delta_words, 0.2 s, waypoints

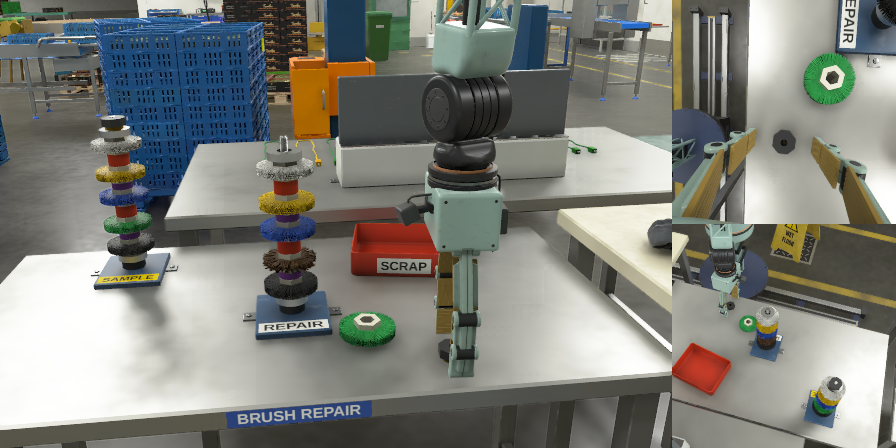R 160 476 785, 0 100 0, -1 0 100, 106. Camera 505, -1 35 94, 100 2 0

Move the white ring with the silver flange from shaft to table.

R right 0 tipaway 0 open 6
